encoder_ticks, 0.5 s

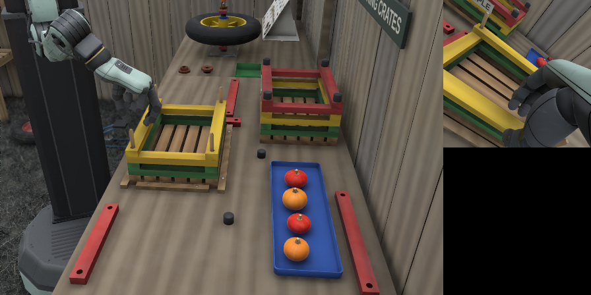R joints -11 6 108 31 -92 -49, 511 201 985, -1 1 -100, 39 92 1, 31, tips 19 30 148, 31 80 150, 8 80 150, -14 51 67. Torso joints 792. Base. Camera 1505 81 1483, -81 28 -52, 33 94 0
1925,2122,3275,2399,1007,1495,31,19,30,148,31,80,150,8,80,150,-14,51,67,792,0,0,2048

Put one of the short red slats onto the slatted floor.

1978,2178,3283,2426,917,1475,56,19,19,148,31,93,150,8,94,150,-14,49,78,792,0,0,2048
